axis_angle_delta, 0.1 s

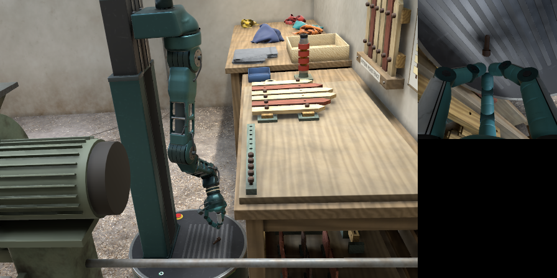R 136 16 333, 0 0 -100, -39 92 0, 4, tips 0 -11 151, 9 5 150, -8 5 151. Base. Camera 347 -1400 1401, -13 90 -42, 99 11 -9

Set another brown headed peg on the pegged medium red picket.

position: 0.0 0.0 0.0; gripper: 0.0; thumb: 0.0 0.6 -0.3; index: -0.8 -0.4 -0.4; middle: 0.8 -0.4 -0.4
base: 0.0 0.0 0.0
